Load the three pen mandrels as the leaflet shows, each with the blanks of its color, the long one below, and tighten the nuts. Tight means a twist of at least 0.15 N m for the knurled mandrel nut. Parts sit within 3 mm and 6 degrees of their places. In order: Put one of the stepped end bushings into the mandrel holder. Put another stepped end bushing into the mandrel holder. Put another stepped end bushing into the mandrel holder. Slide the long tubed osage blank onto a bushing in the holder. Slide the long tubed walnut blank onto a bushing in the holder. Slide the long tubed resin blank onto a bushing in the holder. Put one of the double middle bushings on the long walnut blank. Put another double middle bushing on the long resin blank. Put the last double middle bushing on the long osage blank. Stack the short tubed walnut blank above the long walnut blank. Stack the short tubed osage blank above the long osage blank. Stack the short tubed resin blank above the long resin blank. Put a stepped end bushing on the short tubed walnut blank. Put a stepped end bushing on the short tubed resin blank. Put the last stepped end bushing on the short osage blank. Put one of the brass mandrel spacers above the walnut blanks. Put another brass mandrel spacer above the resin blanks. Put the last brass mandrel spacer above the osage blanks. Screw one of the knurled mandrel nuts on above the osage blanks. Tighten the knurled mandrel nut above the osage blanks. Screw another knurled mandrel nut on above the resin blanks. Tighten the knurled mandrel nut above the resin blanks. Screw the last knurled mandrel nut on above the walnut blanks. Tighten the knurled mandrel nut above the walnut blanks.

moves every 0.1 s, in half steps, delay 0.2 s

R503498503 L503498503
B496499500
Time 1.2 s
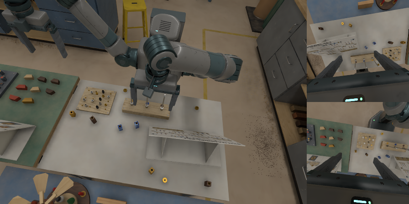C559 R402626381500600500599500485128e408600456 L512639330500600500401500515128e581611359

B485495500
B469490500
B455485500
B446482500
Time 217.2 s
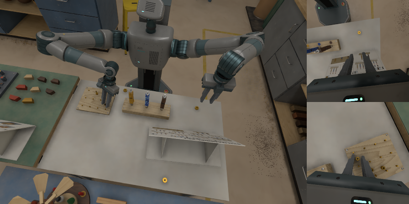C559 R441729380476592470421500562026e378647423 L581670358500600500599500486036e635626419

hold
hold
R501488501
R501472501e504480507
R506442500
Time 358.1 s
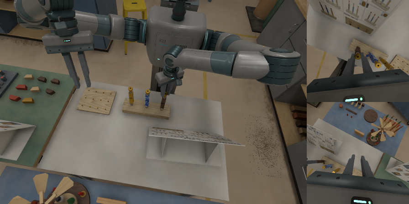C559 R450619335508592462402500480025e390600409 L531681373500600500401500483024e604587337

L501504501500642500500
L501504501500644500500e500556476
L501504501500644500500
L501504501499644499500
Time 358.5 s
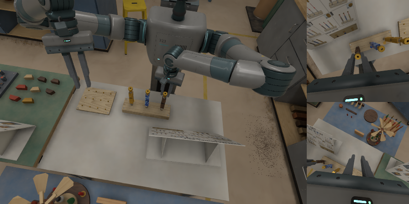C559 R450619335508592462402500480025e390600409 L531681373500600500418500557024e604595333

L501504501499636499500e496550480
L501504501500600500500
hold
hold
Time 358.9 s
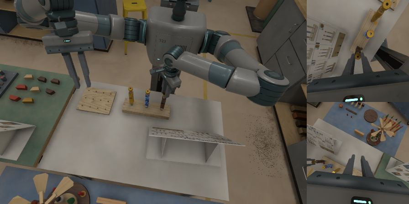C559 R450619335508592462402500480025e390600409 L531681372500600500467500595024e603603330

hold
hold
hold
L501504501500456500515
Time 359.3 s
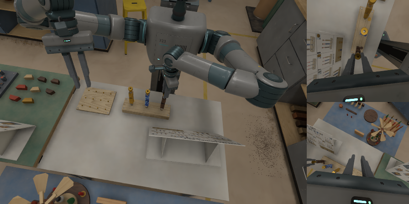C559 R450619335508592462402500480025e390600409 L531681372500600500477500597024e604604330

L501504501500412500509e499478508
L501502501500374500500
L503498503499360501500e503450519
L503498503499356501500
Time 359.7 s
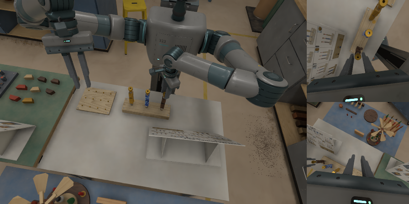C559 R449619335508592462402500480025e390600409 L531682372500600500437500577033e603601331

L503498503500356500500e501448523
L503498503501356501500
L501498501501354501500e501448526
L501498501500354500500
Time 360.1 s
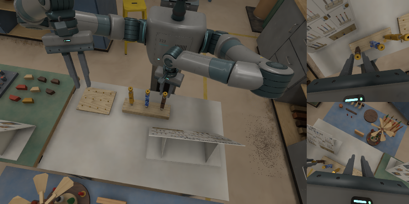C559 R449619335508592462402500480025e390600409 L531682373500600500402500519033e603592335

L501498501500354500500e495446528
L503498503500356500500
L501498501499356501500e495444534
L504498502499356501500
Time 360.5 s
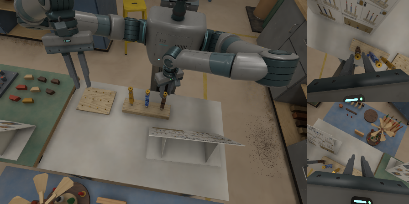C559 R449619335508592462402500480025e390600409 L531681373500600500418500443033e602584339

L504498502499354501500e490440541
L503498503501354501500
L501498501501354501500e483438547
L501498501500356500500
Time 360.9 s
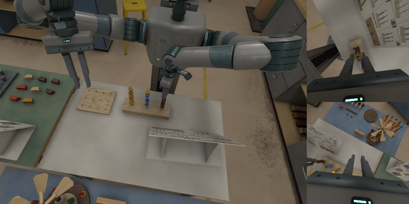C559 R449619335508592462402500480025e390600409 L531681373500600500494500400033e601574345

L503498500500356500500
L501498501499356501500
L501498501499354501500e469438565
L504498502500354500500
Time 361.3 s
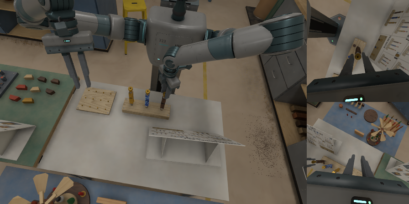C559 R449619335508592462402500480025e390600409 L531681373500600500567500425033e597564354

L504498502500354500500
L503498500500356500500e453440579
L501498501500356500500
L501498501500356500500
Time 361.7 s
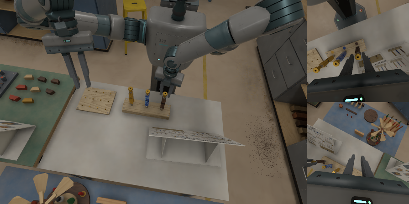C559 R449619335508592462402500480025e390600409 L531682373500600500600500496033e591554365

L501498501500362500500
L503498500499398501500
hold
hold
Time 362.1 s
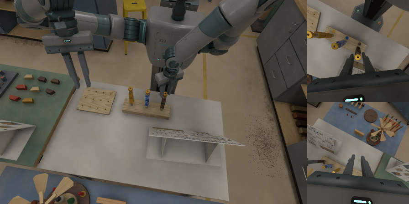C559 R449619336508592462402500480025e390600409 L531681373500600500579500561033e583546379

L503498500500494500500
hold
hold
hold
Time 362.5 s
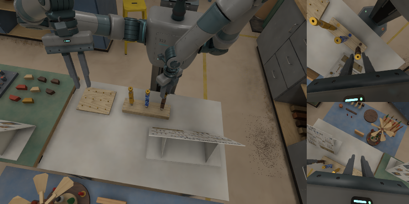C559 R450619335508592462402500480025e390600409 L531681372500600500576500565033e582546381

L501500504500546500467
L503500503500590500500
L501500501500626500500
L501500501500640500500
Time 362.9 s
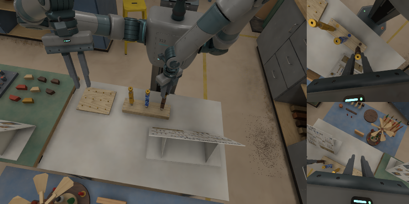C559 R449619336508592462402500480025e390600409 L531681373500600500586500551024e584547378

L501500501500644500500
L501500501500646500500
L501500501500646500500
L501500501500644500500
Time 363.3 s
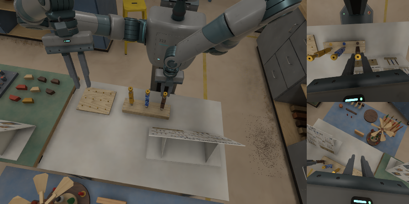C559 R449619335508592462402500480025e390600409 L531681372500600500594500466024e592555365

L501500501500644500500
L501500501501644501500e532574431
L501500501501644501500
L501500501500644500500
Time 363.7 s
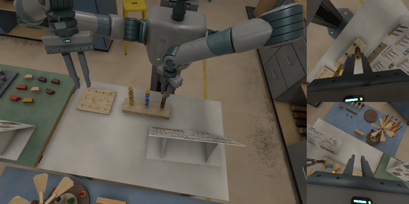C559 R449619335508592462402500480025e390600409 L531681372500600499542500409024e598566353

L501500501500644500500e519570446
L501500501501646499500
L501500501500646500500e513564457
L501500501500646500500
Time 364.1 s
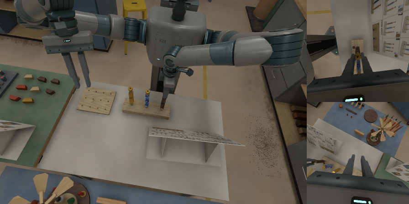C559 R450619335508592462402500480025e390600409 L531681372500600500465500406024e601576344

L501500501500644500500
L501500501500644500500e506562465
L501500501500644500500
L501500501500644500500e502558472
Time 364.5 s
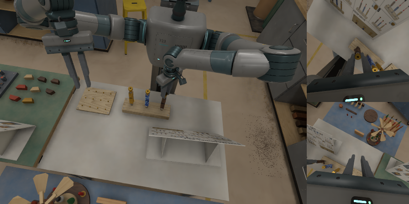C559 R449619335508592462402500480025e390600409 L531681372500600500413500451024e603586338

L501500501500644500500
L501500501500646500500e500554476
L501500501500646500500
L501500501499646499500e497550479
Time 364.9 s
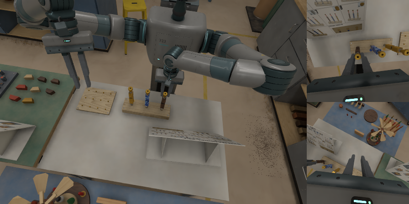C559 R449619335508592462402500480025e390600409 L531681372500600500404500528024e604595334

L501500501499644499500
L501500501499638499500e495546483
L501500501500600500500
L501500501500558500500
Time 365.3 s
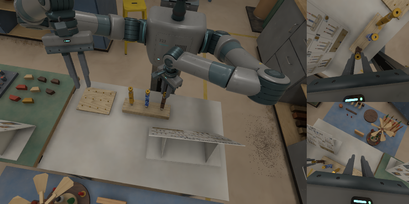C559 R449619335508592462402500480025e390600409 L531681372500600500452500588024e604602330

hold
hold
hold
hold
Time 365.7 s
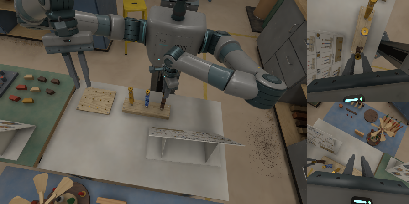C559 R450619335508592462402500480025e390600409 L531682372500600500476500597024e603605330

L501500501500456500514
L501500501500412500509e501472510
L501500501500374500500
L503498503500360500500e502450520
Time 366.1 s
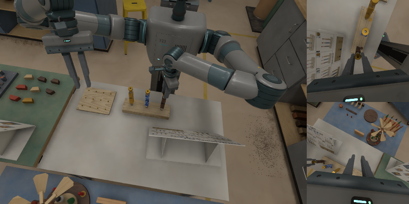C559 R449619335508592462402500480025e390600409 L531682372500600500452500588038e603603330

L504498504500356500500
L503498503500354500500
L503498503500354500500e501450523
L501500501500354500500
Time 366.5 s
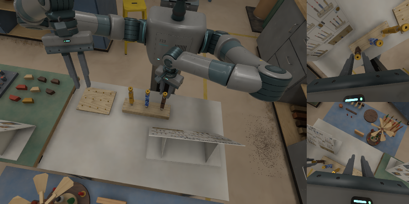C559 R449619336508592462402500480025e390600409 L531682373500600500407500537033e603595333

L501498501499356501500e498444528
L501498501499356501500
L503498503499356501500e497446530
L504498502501354501500
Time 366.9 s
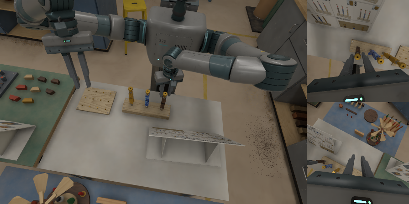C559 R449619335508592462402500480025e390600409 L531682372500600500413500451033e603587338

L504498502501354501500e494444535
L504498502501354501500
L501498501500356500500
L501498501500356500500e482440546
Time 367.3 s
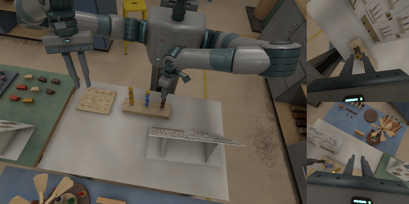C559 R450619335508592462402500480025e390600409 L531682372500600500465500406033e602578343

L501498501500356500500
L503498500499356501500
L503498503499354501500e474438558
L504498502500354500500
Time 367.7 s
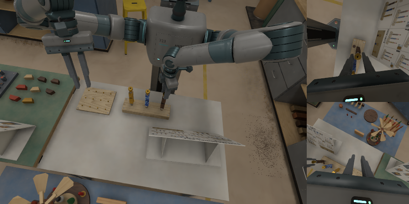C559 R449619335508592462402500480025e390600409 L531682372500600500551500414033e599568350

L503498503500356500500e462436569
L503498500500356500500
L501498501500356500500
L503498500500356500500
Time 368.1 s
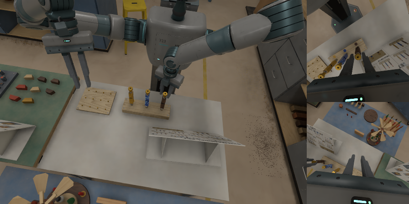C559 R449619335508592462402500480025e390600409 L531682373500600500594500467033e593558361

L503498500500356500500
L503498500500362500500
L501498501499398501500
L501498501
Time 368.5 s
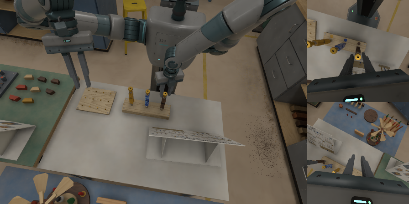C559 R449619335508592462402500480025e390600409 L531682373500600501586500552033e586549374

hold
hold
hold
hold
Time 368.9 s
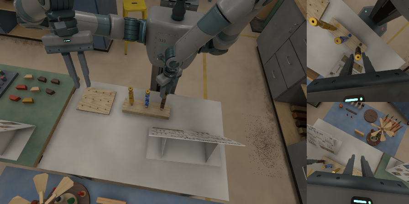C559 R449619335508592462402500480025e390600409 L531682372499600500576501565033e583546379

L503498503500544500467
L503498503500590500500
L501500501500628500500
L501500501500642500500
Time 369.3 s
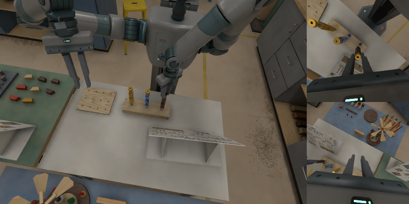C559 R449619336508592462402500480025e390600409 L531682373500600500586500551024e585548376

L501500501500646500500
L501500501500646500500
L501500501500646500500
L501500501500646500500e539572423
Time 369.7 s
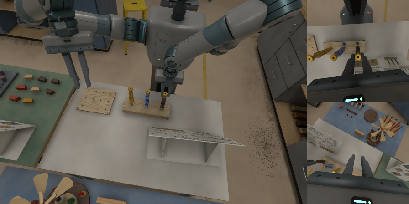C559 R450619335508592462402500480025e390600409 L531682373500600500597500475024e593556362

L501500501500646500500
L501500501500646500500
L501500501500646500500e525570438
L501500501500646500500
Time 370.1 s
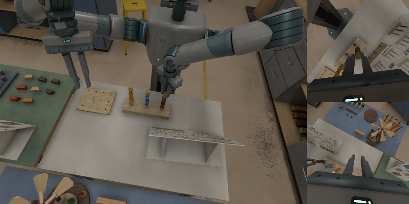C559 R449619335508592462402500480025e390600409 L531682372500600499541499409024e598567351

L501500501500646500500e517566450
L501500501501646499500
L501500501501646499500e514564458
L501500501501646499500
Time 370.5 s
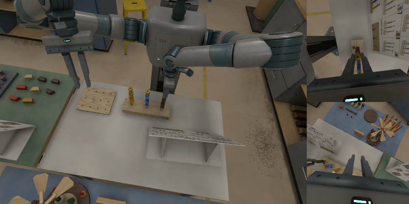C559 R449619335508592462402500480025e390600409 L531682372500600499462499407024e601577343

L500500503500646500500e508562464
L500500503500646500500
L500500503500646500500e505558469
L500500503500646500500
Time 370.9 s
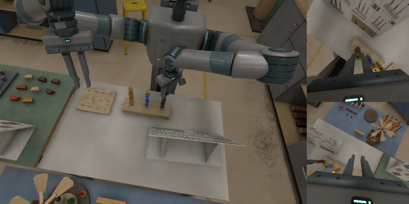C559 R450619335508592462402500480025e390600409 L531682372500600499407500463024e603587337

L500500503500646500500e504554475
L503500503500646500500
L503500503500646500500e501554477
L503500503500646500500
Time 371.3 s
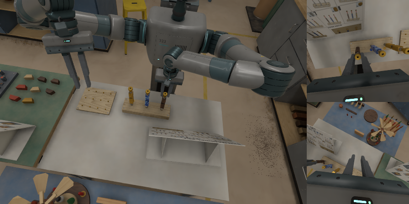C559 R449619335508592462402500480025e390600409 L531682372500600500409500541024e604595333

L503500503500646500500e497550481
L501500501500640500500
L501500501499602499500
L501500501499560499500
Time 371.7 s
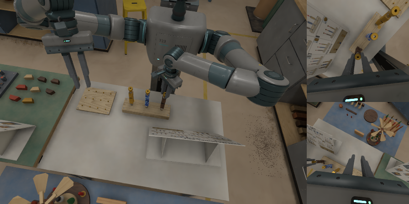C559 R449619335508592462402500480025e390600409 L531682372499600500456500590024e604603330

hold
hold
hold
hold
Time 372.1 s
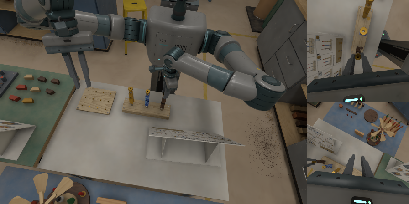C559 R450619335508592462402500480025e390600409 L531682372500600500481500598024e603606329

L501500501500454500515e502486506
L501500501500410500509
L503500503500372500500e503458516
L503498503500360500500
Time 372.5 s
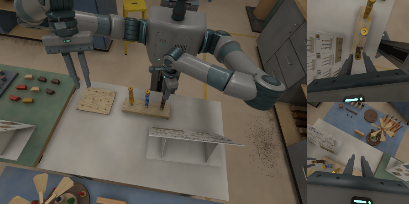C559 R449619335508592462402500480025e390600409 L531682372500600500463500593032e603604330

L503498503500356500500e503450519
L503498503500354500500
L503498503500354500500
L503498503499354501500e501450523
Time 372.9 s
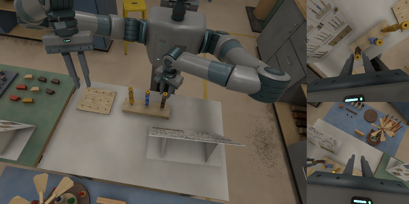C559 R449619335508592462402500480025e390600409 L531682373500600500405500531033e603596333

L501498501499354501500
L503498500499354501500e500446527
L503498500501354501500
L501498501501354501500e497444532
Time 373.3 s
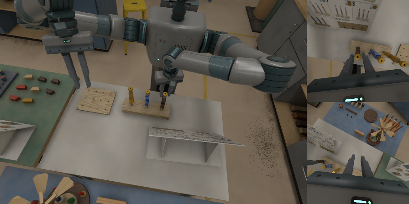C559 R449619335508592462402500480025e390600409 L531682372500600499411500454033e603588337

L503498503501354501500
L503498503500354500500
L503498503500354500500e486442539
L501498501499354501500
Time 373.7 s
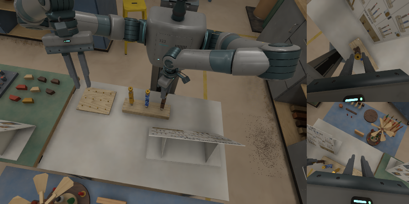C559 R449619335508592462402500480025e390600409 L531682373500600500472500404033e602579342

L501498501499354501500
L503498500499354501500e480438550
L504498502500354500500
L504498502500354500500e472436562
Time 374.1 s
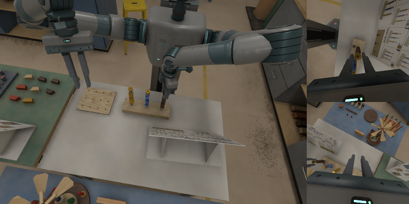C559 R449619335508592462402500480025e390600409 L531682373500600500549500413033e599570349

L503498503500354500500
L501498501499354501500
L501498501499354501500
L503498500500354500500e453440579
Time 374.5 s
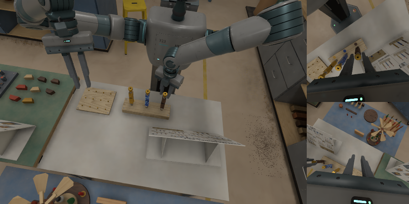C559 R449619335508592462402500480025e390600409 L531682373500600500594500466033e594559360

L503498500500354500500
L503496500500362500500
L501498501499400501500
L501498501499442501500
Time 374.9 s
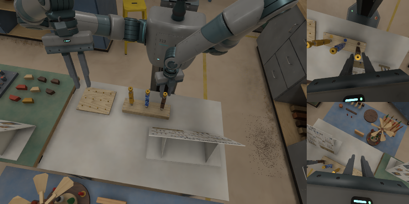C559 R449619335508592462402500480025e390600409 L531682373500600500586500551033e586550373

hold
hold
hold
hold
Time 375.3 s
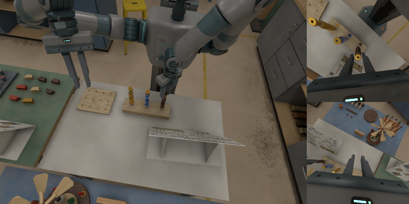C559 R449619335508592462402500480025e390600409 L531682372500600500576501565033e583547378

L503498503500546500467
L503498503500590500500
L503500503500628500500
L503500500500642500500
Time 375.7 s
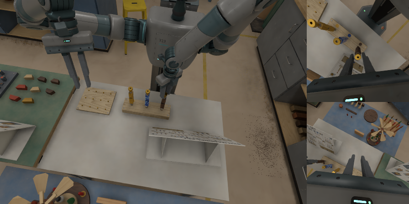C559 R449619336508592462402500480025e390600409 L531682373500600500587500550033e585549375

L503500500500646500500
L501498501500646500500
L501498501500646500500
L500498500500646500500
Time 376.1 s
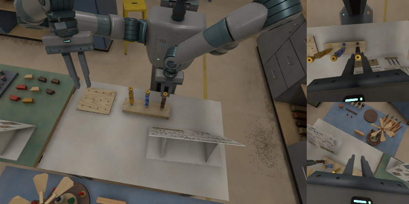C559 R450619335508592462402500480025e390600409 L531682373500600500597500474024e593558361

L500498500500646500500
L500498500500646500500e526570436
L500498500501646501500
L499498501501646501500e521564449
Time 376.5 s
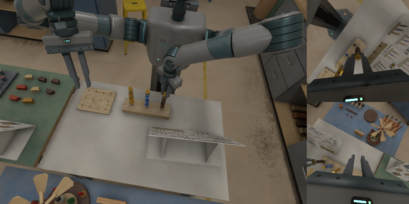C559 R450619335508592462402500480025e390600409 L531682373500600500539499408024e598569350

L500498503501646501500
L500498503501646501500
L500498503501646501500e514564461
L500500503500646500500
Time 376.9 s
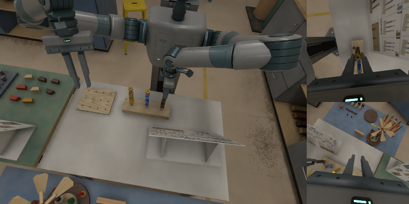C559 R450619335508592462402500480025e390600409 L531682372500600499461499408024e601579342

L500500503500646500500
L500500503500646500500e506560468
L501500504500646500500
L501500504501648499500e503554473
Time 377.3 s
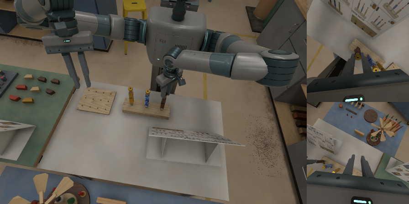C559 R449619335508592462402500480025e390600409 L531682372500600499407500464024e603588337

L501500504501648499500
L501500504501648499500
L501500504501646499500e499554477
L501500504500646500500
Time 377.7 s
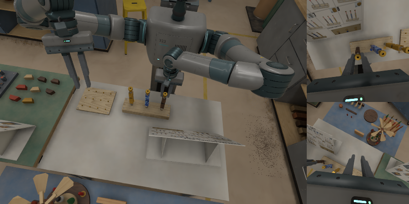C559 R449619335508592462402500480025e390600409 L531682372500600500410500543024e604597333

L501500504500646500500
L503500503500640500500e495548486
L503500503500602500500
L503500503500560500500
